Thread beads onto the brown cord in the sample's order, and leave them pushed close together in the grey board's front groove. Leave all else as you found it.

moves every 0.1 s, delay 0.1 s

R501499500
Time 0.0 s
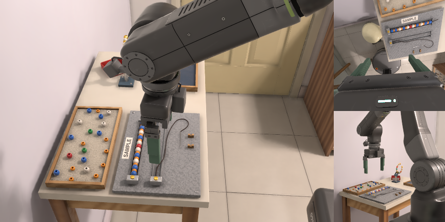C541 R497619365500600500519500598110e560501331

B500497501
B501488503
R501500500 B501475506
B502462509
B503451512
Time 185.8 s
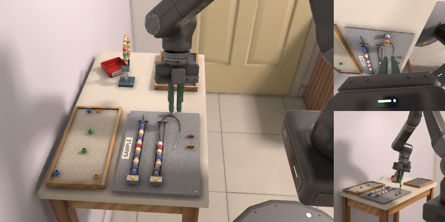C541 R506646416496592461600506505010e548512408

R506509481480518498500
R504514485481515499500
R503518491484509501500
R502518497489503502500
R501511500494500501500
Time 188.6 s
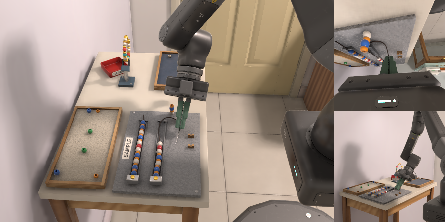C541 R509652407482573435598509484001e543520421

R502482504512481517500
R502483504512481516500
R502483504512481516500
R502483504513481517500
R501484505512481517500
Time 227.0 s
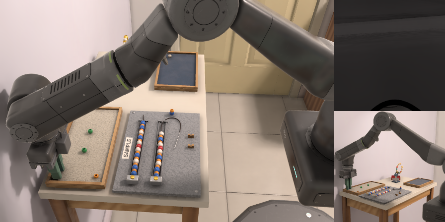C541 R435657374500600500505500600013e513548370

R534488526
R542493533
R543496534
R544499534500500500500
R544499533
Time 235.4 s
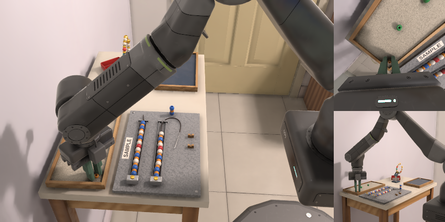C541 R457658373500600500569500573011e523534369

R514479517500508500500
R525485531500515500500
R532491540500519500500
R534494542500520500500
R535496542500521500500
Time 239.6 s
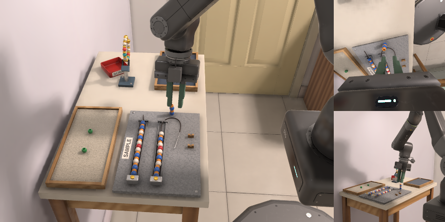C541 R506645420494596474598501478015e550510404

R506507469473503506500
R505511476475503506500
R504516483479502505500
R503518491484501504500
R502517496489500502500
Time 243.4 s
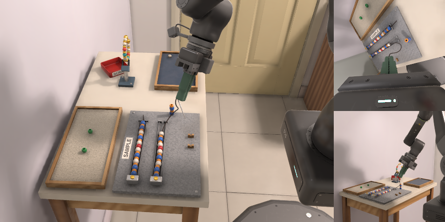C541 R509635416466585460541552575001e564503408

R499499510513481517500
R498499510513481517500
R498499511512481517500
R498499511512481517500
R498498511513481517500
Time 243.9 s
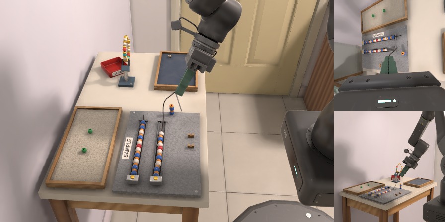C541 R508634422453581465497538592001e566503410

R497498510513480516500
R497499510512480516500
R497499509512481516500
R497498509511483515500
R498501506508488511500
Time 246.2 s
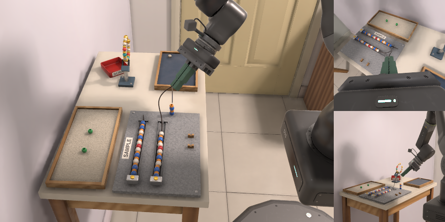C541 R506636429439571463448500585001e565507422

R501510499
R501513500
R501515500
R500515500
R500514499
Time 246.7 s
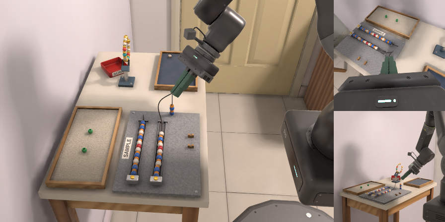C541 R506642429439571464448499585001e561511426

R501508499500502497500
R500502499501504492500
R500499498501505487500
R499500498501507484500
R499500499502508483500
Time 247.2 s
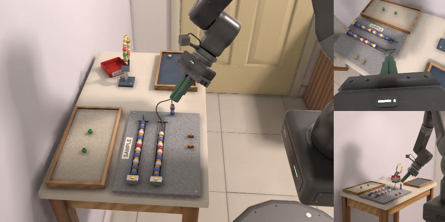C541 R505646429446577467452504588001e558512423

R498500499503508483500
R498501499503508482500
R498501499504508482500
R498501499504507483500
R498502499504507483500
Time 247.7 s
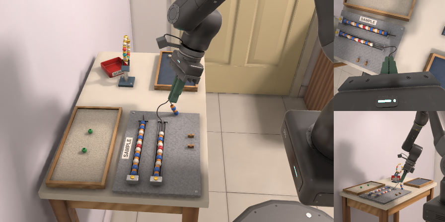C541 R504647429469592477468513594001e554510412

R499504499505508482500
R499504499505507482500
R500504499505506483500
R499504500506506483500
R499505499507506483500
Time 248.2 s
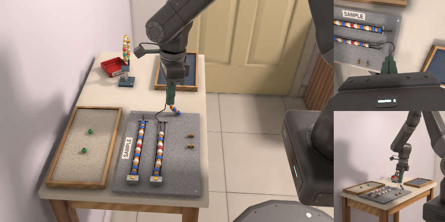C541 R503649428498599486484513598001e546513406

R499505499507505482500
R500505499506505482500
R500505499506504483500
R501505499507503483500
R500506499506503482500
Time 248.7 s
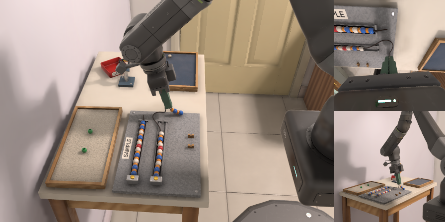C541 R502651428530595497496505600001e534522402

R500507499504502482500
R500506500501501481500
R501505500500500481500
R502504500500499482500
R501501501502496483500
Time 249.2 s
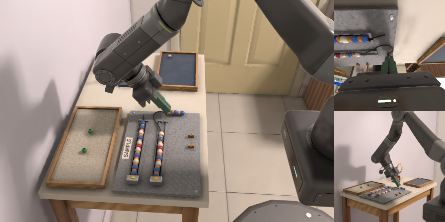C541 R502655428560580501499500600001e520537401

R500496504503492485500
R500493506504489486500
R501491507504487487500
R500490507504486487500
R500490507505486487500
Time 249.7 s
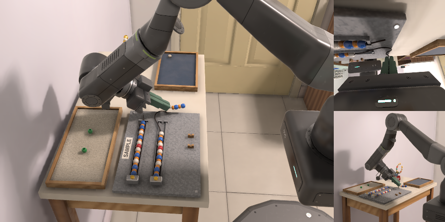C541 R502653430579560515484496599001e512549398

R502490508505486487500
R503490508504486487500
R503490509504487487500
R503491509505487487500
R503490509505486487500
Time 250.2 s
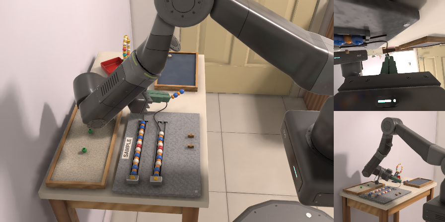C541 R502648435584538540458496591001e509555393

R504490509504486488500
R503491507503489490500
R503494505503493493500
R502497503502496497500
hold
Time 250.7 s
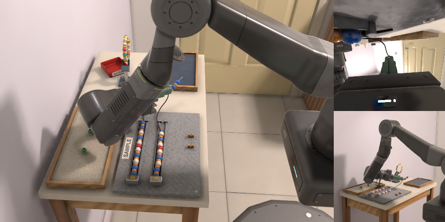C541 R503643439579518559440500580001e507558390

R501499500500500500500
hold
hold
R501502499498503503500
R502504497497506506500
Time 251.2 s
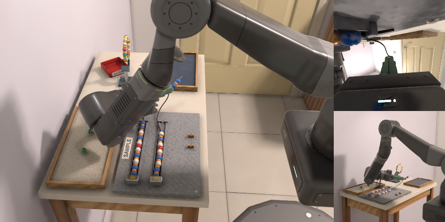C541 R503643439578518560439500579001e507558390

R503508496495509510500
R505511495493513513500
R506513495491515516500
R506513494491516517500
R506512491492516516500
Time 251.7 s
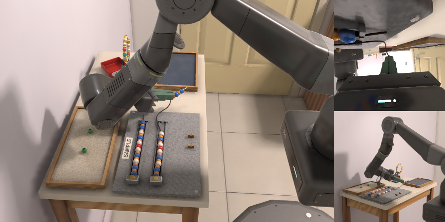C541 R505649437582542539458499591001e510553394

R506510488494517516500
R505509483495516514500
R504506480497515513500
R503505481498513510500
R503504486498510508500
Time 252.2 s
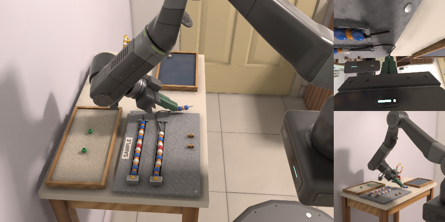C541 R507654429575565511485499599001e515544399

R502505492499506506500
R502504497500504504510
R501503499500502502508
hold
hold
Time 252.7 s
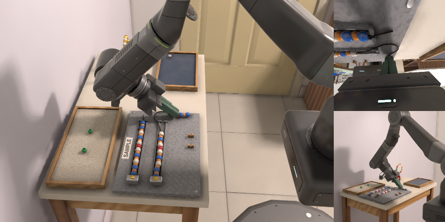C541 R508656426571571504494500600001e517541399

hold
hold
hold
hold
hold
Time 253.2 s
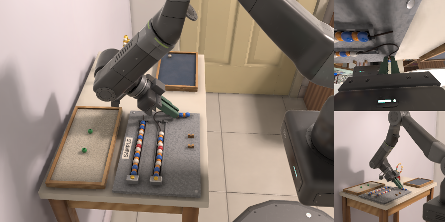C541 R508656426571571504494500600008e517541399

hold
R502499500
hold
hold
hold
R501491500500500502500
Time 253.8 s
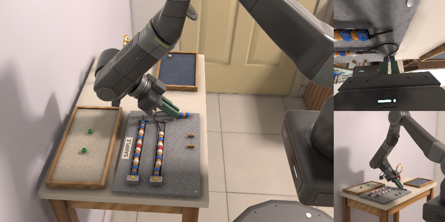C541 R508656426571571504494500600008e517541399

R501484500499500505500
R503486500499500512500
R504493500499500519500
R504496500499501524500
R504497500498501526500
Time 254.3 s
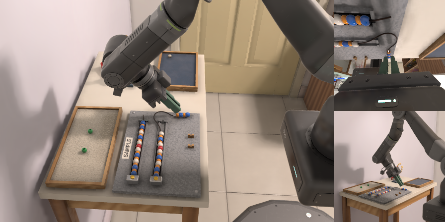C541 R509652426558581503494500600008e525530399

R503498500498500526500
R503498500499500525500
R503498500499501524500
R503498500499501521500
R502498500499500515500
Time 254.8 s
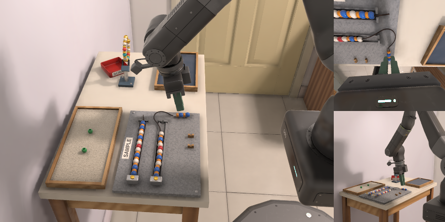C541 R510651426516599501496500600008e543514400

R501499500499500509500
R500499499500500504500
hold
hold
hold
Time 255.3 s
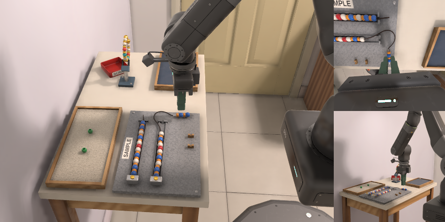C541 R511650426500600500496500600008e548511400

hold
R509502500
R518505500
R524510500500499501500
R523514500
R514516500
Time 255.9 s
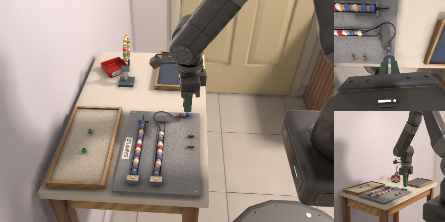C541 R516653426500600500495500600008e548511401

R504514500
R500509500
hold
hold
R501499499500500500492
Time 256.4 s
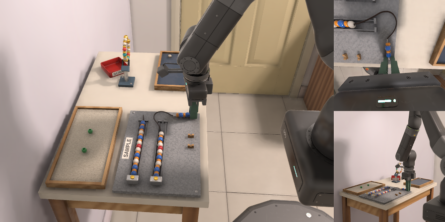C541 R520659426500600500495500600008e544514403

hold
hold
hold
hold
hold
R500488500
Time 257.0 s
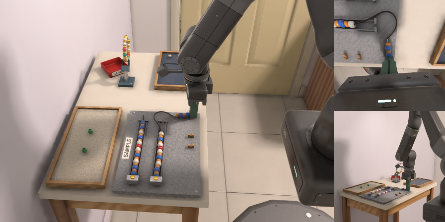C541 R520659426500600500495500600001e544514403

R500476500500499499500
R499463502503493494500
R497456504507487489500
R495454505509483485500
R494456505510481483500
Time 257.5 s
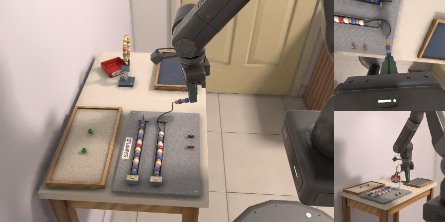C541 R519642427510599507482495598001e554507398

R492458505511480482500
R491458505511480482500
R490458504511480482500
R489458503511480482500
R488459501510479482500
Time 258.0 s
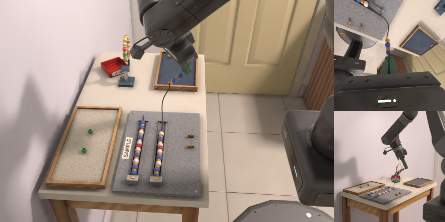C541 R514620430534588533446490583001e557505391

R487459500510480483500
R487461500510481483500
R488466499510482484500
R491475499507487488500
R495484499504492493500
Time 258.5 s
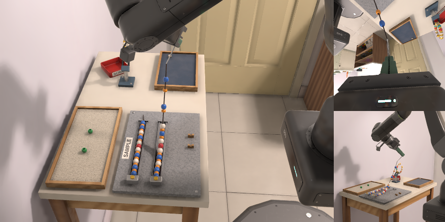C541 R507600430542568560419498559001e555505384

R498493500502496497500
R500499501501499499500
R503509506499504501500
R505518512496509504500
R507530519493514506500
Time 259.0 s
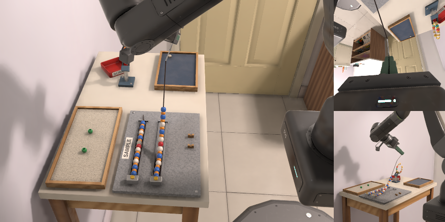C541 R506600431543566561418500558001e554506384

R508539523491519508500
R508544522490521510500
R508543518491521511500
R509542512492521512500
R509541508493521512500
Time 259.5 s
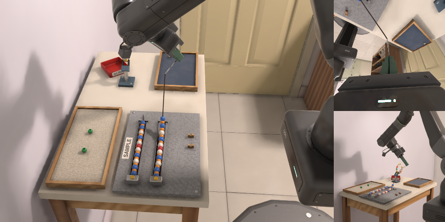C541 R510621442548581533444500583001e546512395

R508539503495521511500
R507535499496522509500
R506530494497523508500
R506526490498524507500
R505524487499525505500
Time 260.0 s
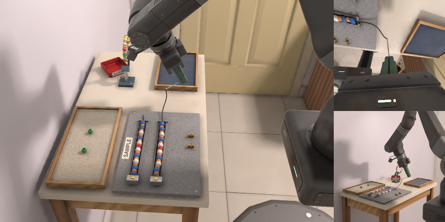C541 R513640442541591508482500598001e541517405

R504523487500525504500
R504519485500525504500
R505514483500525503500
R504508481500525502500
R504504479500525501500
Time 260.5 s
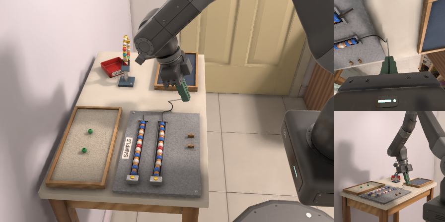C541 R515651434534594490528500596001e538520408

R504501478500525501500
R503500478501524501500
R502501479501524501500
R501501479500525501500
R499501480500525501500
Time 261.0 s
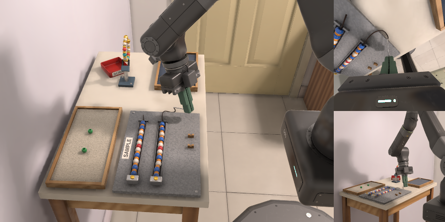C541 R516652423525594478568500573001e540518407

R498501480501525501500
R497501478503525501500
R495502477504525501500
R493502477505524502500
R492503477506524502500
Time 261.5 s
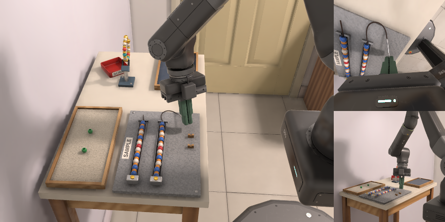C541 R514653411511596474594499535001e543515403

R491503477506524501500
R491503478506524501500
R491503480506524501500
R491504482507523501500
R492507486509518500500
